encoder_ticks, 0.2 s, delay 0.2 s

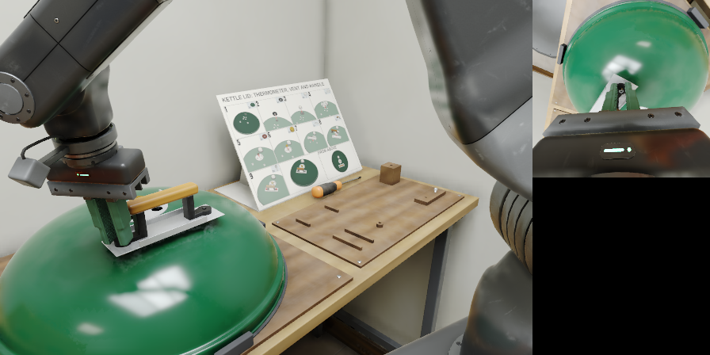R joints -54 39 88 -11 54 98, 429 345 154, 13 -10 -99, 60 80 -1, 14. Torso joints 439. Camera -78 359 410, 84 -40 -36, -44 -90 -2
1429,2488,3051,1919,2664,3163,14,439

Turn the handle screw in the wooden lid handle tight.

1430,2494,3039,1924,2681,3233,2,439
